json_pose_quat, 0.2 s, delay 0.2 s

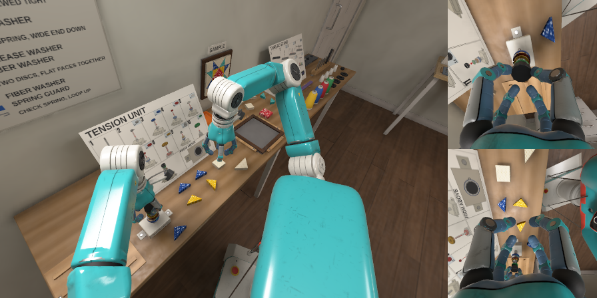R 377 -175 194, -1 0 -100, -38 92 0, 34, tips 0 -24 123, 23 0 123, 0 23 123, -23 0 123. L 511 57 124, -1 0 -100, -99 -16 1, 28, tips 0 26 124, 30 0 124, 0 -16 120, -19 0 121. Camera 265 248 676, 15 -67 -73, -94 -33 10
{"right": {"position": [0.377, -0.175, 0.194], "rotation": [0.003, 0.196, -0.981, 0.001], "gripper": 0.034, "thumb": [0.000, -0.024, 0.123], "index": [0.023, 0.000, 0.123], "middle": [0.000, 0.023, 0.123], "ring": [-0.023, 0.000, 0.123]}, "left": {"position": [0.511, 0.057, 0.124], "rotation": [0.001, 0.761, -0.649, -0.003], "gripper": 0.028, "thumb": [0.000, 0.026, 0.124], "index": [0.030, 0.000, 0.124], "middle": [0.000, -0.016, 0.120], "ring": [-0.019, 0.000, 0.121]}}

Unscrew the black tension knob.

{"right": {"position": [0.377, -0.176, 0.194], "index": [0.024, 0.000, 0.123], "middle": [0.000, 0.024, 0.123], "ring": [-0.024, 0.000, 0.123]}, "left": {"position": [0.505, 0.024, 0.122], "rotation": [-0.002, 0.762, -0.647, -0.004], "gripper": 0.026, "thumb": [0.000, 0.018, 0.121], "index": [0.016, 0.000, 0.120], "middle": [0.000, -0.020, 0.122], "ring": [-0.020, 0.000, 0.121]}}
